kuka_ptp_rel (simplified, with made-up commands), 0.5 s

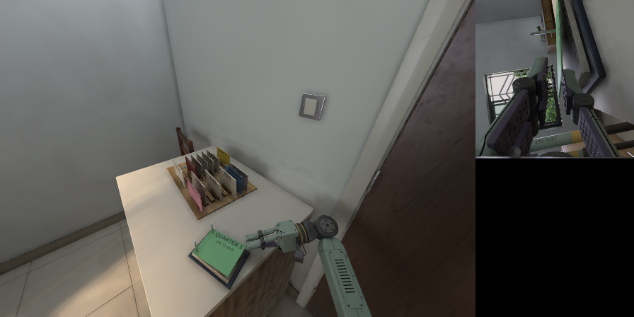R joints 81 45 -77 110 134 -98 28, 554 34 53, -33 93 -13, -6 -16 -99, 14. Torso joints 618. Base. Camera 245 18 552, 85 17 -50, 20 -98 0

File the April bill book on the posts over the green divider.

PTP_REL {A1 -11.47, A2 8.85, A3 7.57, A4 2.85, A5 -5.08, A6 9.37, A7 -1.56}
